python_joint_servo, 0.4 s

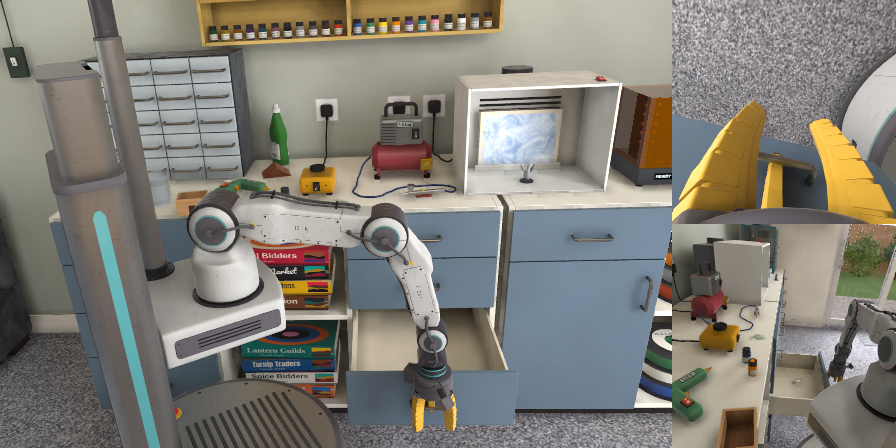R joints 34 88 78 12 -122, 429 -246 48, 3 -2 -100, -100 3 -3, 60. Torso joints 252. Camera -202 -1026 987, 42 82 -40, 88 -48 -5
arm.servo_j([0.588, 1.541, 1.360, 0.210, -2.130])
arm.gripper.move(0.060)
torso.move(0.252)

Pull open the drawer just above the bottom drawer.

arm.servo_j([0.631, 1.394, 1.486, 0.253, -2.172])
arm.gripper.move(0.101)
